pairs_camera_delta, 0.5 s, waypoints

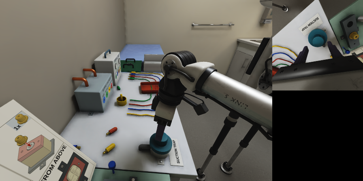R 87 130 415, -8 86 51, -41 43 -80, 66. Camera 438, -1 -85 -52

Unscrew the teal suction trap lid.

position x=+4 y=+31 z=+12 rotation rx=+0.6 ry=+2.6 rz=-4.2 grip=-38
